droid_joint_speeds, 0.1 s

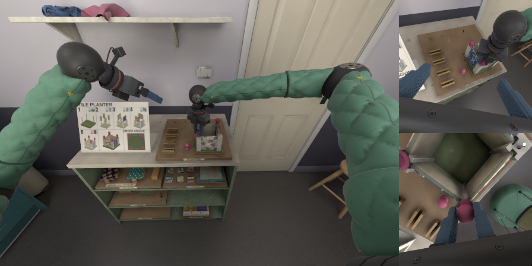R joints 102 40 -107 109 -84 78 115, 739 -128 167, -1 0 -100, -75 -66 0, 26. L joints 64 39 -38 130 -112 88 30, 676 77 411, 53 -53 -66, -69 -72 2, 110. Torso joints 700. Base. Camera 150 -17 623, 78 -15 -61, -19 -98 0

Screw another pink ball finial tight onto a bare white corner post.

[0.00, 0.00, 0.00, 0.00, 0.00, 0.00, 0.00, 0.62, 0.00, 0.00, 0.00, 0.00, 0.00, 0.00, 0.00, 0.00, 0.000, 0.000, 0.000, 0.00]
